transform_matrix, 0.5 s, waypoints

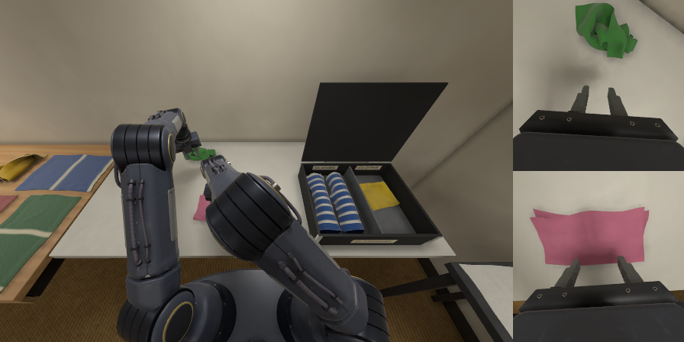R 398 127 79, 0 0 -100, 0 -100 0, 71. L 631 297 132, 21 0 -98, 37 -93 8, 35. Base. Head 0 49. Camera 51 2 686, 66 0 -75, 0 -100 0
right matrix: 1.000 -0.001 -0.003 0.398 -0.001 -1.000 0.000 0.127 -0.003 0.000 -1.000 0.079; gripper: 0.071
left matrix: 0.905 0.372 0.206 0.631 0.380 -0.925 0.002 0.297 0.191 0.077 -0.979 0.132; gripper: 0.035
base: 0.000 0.000 0.000
head: 0.001 0.851

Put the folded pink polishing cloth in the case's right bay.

right matrix: 0.999 -0.039 -0.005 0.393 -0.039 -0.999 -0.003 0.141 -0.005 0.004 -1.000 0.015
left matrix: 0.905 0.372 0.205 0.631 0.380 -0.925 0.001 0.297 0.190 0.077 -0.979 0.132
head: -0.002 0.850
